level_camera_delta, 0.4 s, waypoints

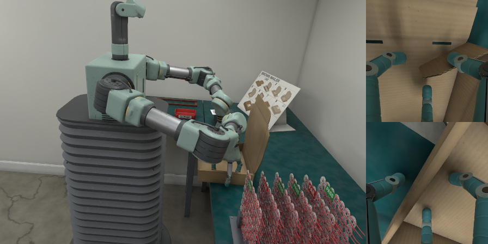R 222 643 922, 0 100 -3, 5 3 100, 76, tips 0 -46 147, 40 23 147, -40 23 147. L 254 625 1133, 23 97 4, 83 -22 52, 71, tips 0 44 146, 38 -22 146, -37 -21 146. Base. Camera 661, 3 41 91, 100 -7 0

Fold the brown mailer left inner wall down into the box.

R500510499498500500501t500500500i497503502m502503501 L531504461500500500499t500499501i500500500m500500500 B500500500
